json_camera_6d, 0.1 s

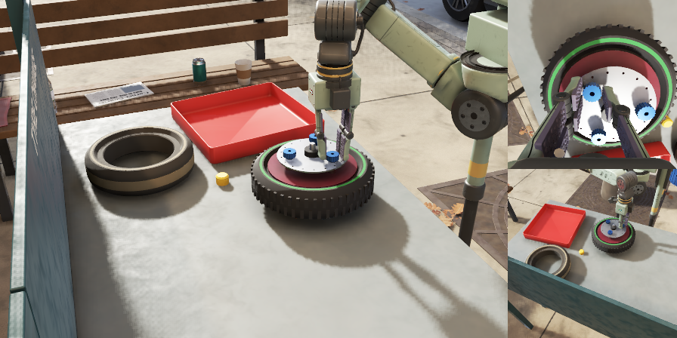R 150 -39 1149, 4 87 49, -98 12 -13, 26. Camera 1547, -4 -87 -49
{"arm": {"position": [0.150, -0.039, 1.149], "rotation": [0.175, 0.476, -0.862, -0.984, 0.119, -0.134], "gripper": 0.026}}

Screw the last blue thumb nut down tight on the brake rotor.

{"arm": {"position": [0.150, -0.039, 1.149], "rotation": [0.169, 0.476, -0.863, -0.985, 0.117, -0.128], "gripper": 0.033}}
